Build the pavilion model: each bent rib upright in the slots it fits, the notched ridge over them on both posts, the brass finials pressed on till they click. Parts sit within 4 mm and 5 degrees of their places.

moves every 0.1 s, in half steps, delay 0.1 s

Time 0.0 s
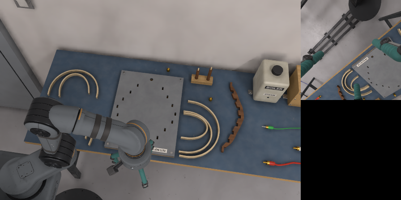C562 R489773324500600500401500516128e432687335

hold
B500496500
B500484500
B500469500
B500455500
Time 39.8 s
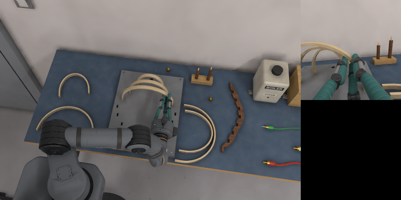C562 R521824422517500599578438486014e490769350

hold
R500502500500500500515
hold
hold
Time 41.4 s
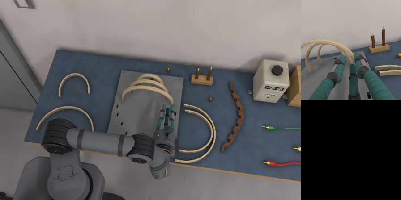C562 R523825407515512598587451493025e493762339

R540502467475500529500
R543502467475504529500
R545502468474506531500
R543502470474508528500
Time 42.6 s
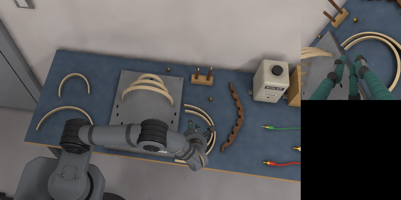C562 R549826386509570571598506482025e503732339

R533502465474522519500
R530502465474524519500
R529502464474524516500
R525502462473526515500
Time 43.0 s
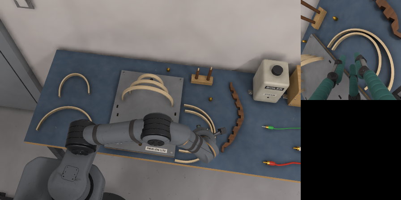C562 R556826378508583555592515464025e506727342

R521504461474526516500
R518506461476526515500
R515508458474526514500
R509510461474528511500
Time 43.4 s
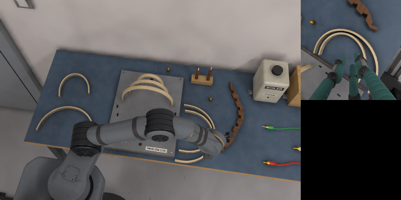C562 R561827369507593537581516444025e508723344

R502516462474528511500
R495522466474528511500
R495526469474528511500
R493530479474528511500
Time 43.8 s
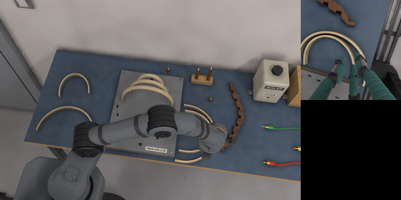C562 R561831361505598517567510426025e510723347

R492532486476528509500
R495534491480522505500
R496534496487512504500
R499526499494506503500
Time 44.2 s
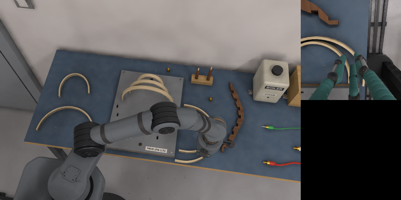C562 R560838358501600501552501415025e512728353

R500512500
hold
hold
hold
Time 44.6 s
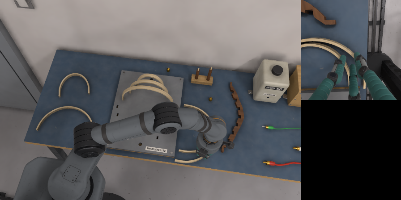C562 R560841358500600500550500414025e514731354

R503512500500494500500
R507526502500490500500
R504534502500492500500
R501536501
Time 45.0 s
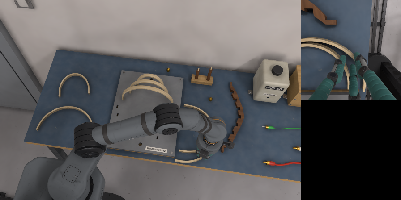C562 R561844358500600500554500416025e515733354

R500524500
R500512500
hold
hold
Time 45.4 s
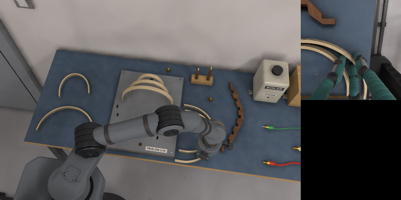C562 R561849358500600500555500416025e516737354

hold
R500500500500500500475
hold
hold
hold
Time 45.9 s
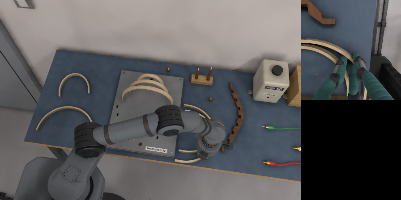C562 R561849358500600500555500416016e516737354

hold
hold
hold
hold
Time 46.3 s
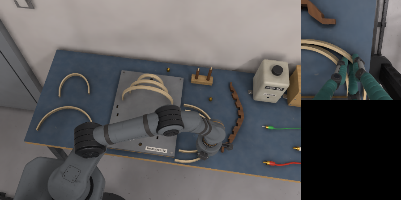C562 R561849358500600500555500416014e516737354

R500478500
R500458500501498499500
R500450503513490496500
R500454506524484496500
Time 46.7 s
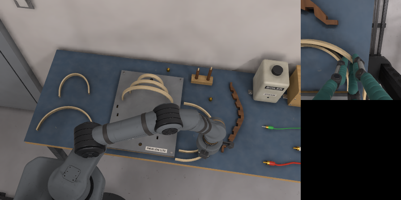C562 R561843359501600501556501417014e515734354

R503454509528480495500
R505454511528478492500
R505456517529478489500
R502458523530478488500
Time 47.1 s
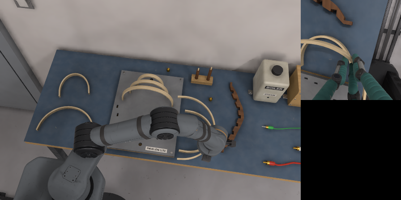C562 R561834360504598519567511427014e512725347

R499460528529478486500
R498462532527478485500
R492466538527480485500
R489470541527480485500
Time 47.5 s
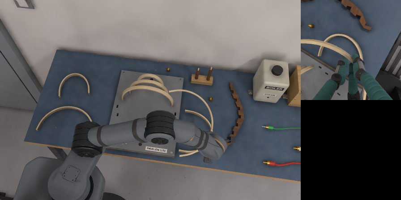C562 R561824367510590542581517444014e508721342

R485474542526480484500
R481476543526480481500
R476478542524482479500
R474480539523482478500
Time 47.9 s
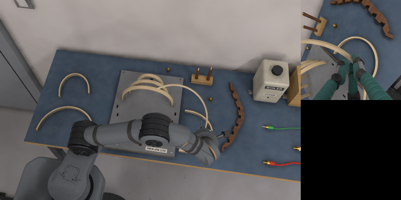C562 R558819376514579560591515460014e505721339

R471480539523482478500
R471480539525482476500
R469482538523482475500
R469482538522484474500e476522495
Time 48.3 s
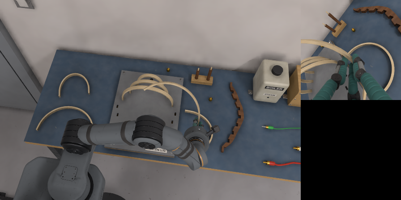C562 R551814385518565574597503474014e500723338

R467484537520484475500
R464484537519486474500
R464486535520486472500
R463486533519486471500
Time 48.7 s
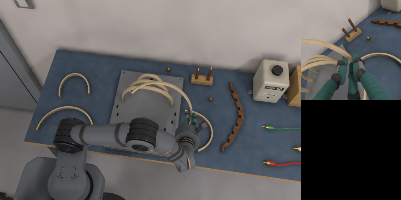C562 R545811392520551584598489483014e495727338

R463486533519488471500
R463486533519488471500
R461488532518488469500
R460490530518488469500
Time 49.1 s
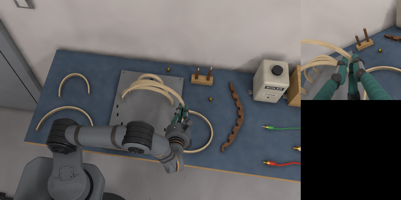C562 R536808400521532592593466490014e491733338

R460492530518490469500
R460496530516492468500
R458502529515492469500
R461508526515492469500
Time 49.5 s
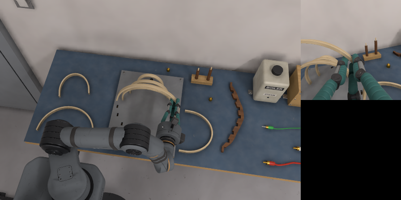C562 R527806407521515597583445491014e489740339

R468518519515492469500
R477526514513494473500
R489532508509496483500
R496530504504498493500
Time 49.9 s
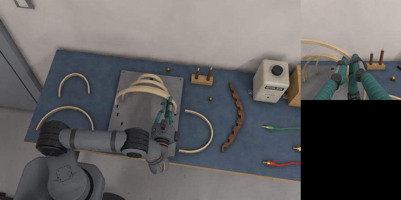C562 R521811411517501598571430489014e488753341

R499518501
hold
R499500499497500500500e492498497
hold
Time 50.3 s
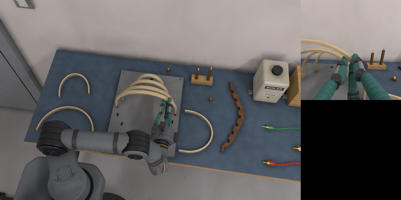C562 R521814411517500599569429488014e489759341

hold
R503504500501502501500
R503510500
hold
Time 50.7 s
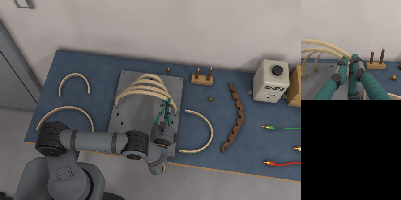C562 R521815411517500599569429488014e488759341

hold
hold
R499502499
R500506500
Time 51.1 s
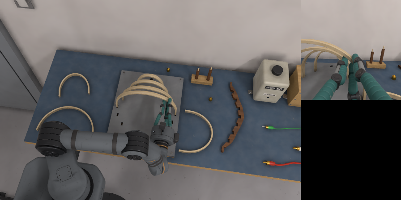C562 R521815411517500598569429488014e488760341

R500508500
R500508500
R500508500
R500510500
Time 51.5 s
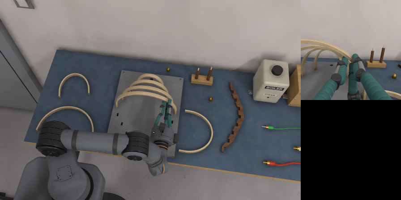C562 R521817411517500599569429488014e488761341

R500514500
R500516500
hold
hold
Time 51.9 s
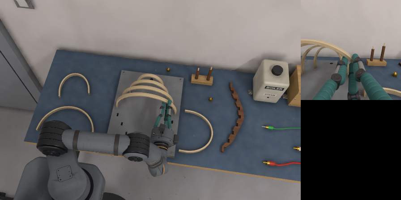C562 R521820411517500599569429488014e488764341

hold
R500500500501500499515
hold
hold
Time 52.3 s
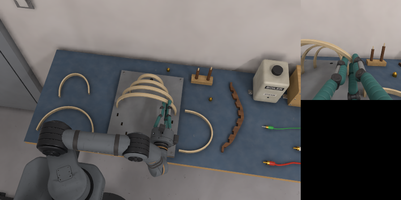C562 R521820411517500599569428488016e488765341

R500500500
hold
hold
R499500493
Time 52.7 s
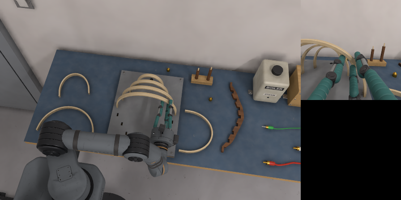C562 R521820411517499598569428488029e488765341

R496500482
R494500464
R491500453
R490500449491498503497
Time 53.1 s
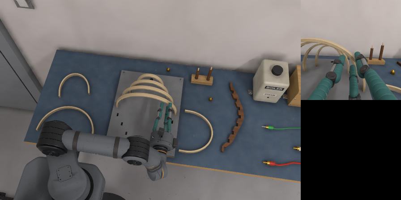C562 R520820405518500598569428487029e488765338

R488502453479494509500
R484504457469490513500
R477504461467488515500e519412479
R470504465466488513500
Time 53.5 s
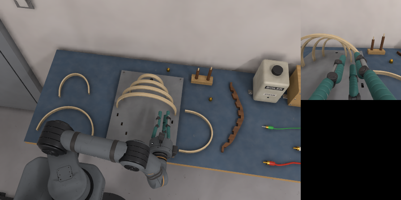C562 R516820395513517598574433502026e488755330

R464504474466488513500e501414499
R452502482466486513500
R446500490466484513500
R445500500464484512500
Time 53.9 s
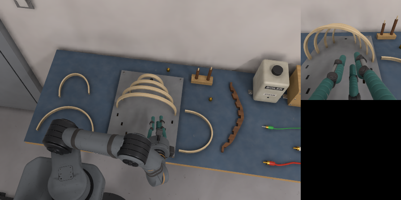C562 R507821390502542591579444524026e488736329

R443500510466484511500
R440500516466484511500
R440500519466484511500
R437500521467482509500
